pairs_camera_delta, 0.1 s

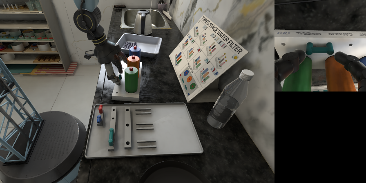R -91 -81 724, 31 67 68, 7 -73 68, 56, tips 0 -41 176, 30 100 174, 0 38 179, -30 99 174. Base. Camera 516, 3 -72 -69

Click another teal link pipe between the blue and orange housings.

position x=+0 y=+0 z=+0 rotation rx=+0.0 ry=+0.0 rz=+0.0 grip=+11 thumb thumb_x=+0 thumb_y=-7 thumb_z=+0 index index_x=+0 index_y=+16 index_z=-10 middle middle_x=+0 middle_y=+7 middle_z=+0 ring ring_x=+0 ring_y=+15 ring_z=-9 | base forward=+0 left=+0 turn_left=+0.0
